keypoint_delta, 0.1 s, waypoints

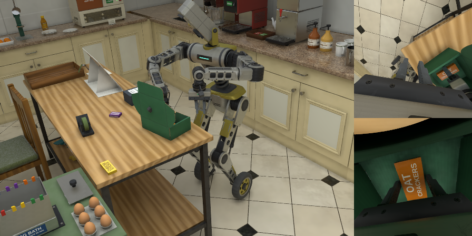R -146 960 1743, 0 100 -1, -70 1 71, 67. L 57 818 1615, 0 100 -1, -98 0 18, 26. Base. Camera 1781, -4 46 88, 100 8 0

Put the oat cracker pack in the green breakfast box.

R501499500499500500499500500 B500500500
